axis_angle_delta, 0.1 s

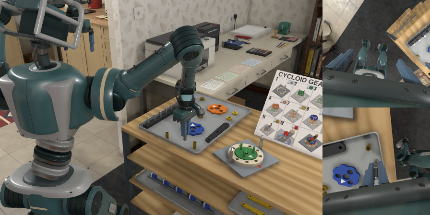R 225 -454 73, 0 0 -100, -87 49 0, 10. L 351 28 372, 0 0 -100, 0 -100 0, 110. Base. Camera -868 -571 780, 86 17 -47, 19 -98 -1

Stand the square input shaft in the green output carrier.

right position: -0.5 -3.9 2.5; rotation: 0.00 0.00 -1.00 3.0; gripper: 0.0
left position: 0.0 0.0 0.0
base: 0.0 0.0 0.0
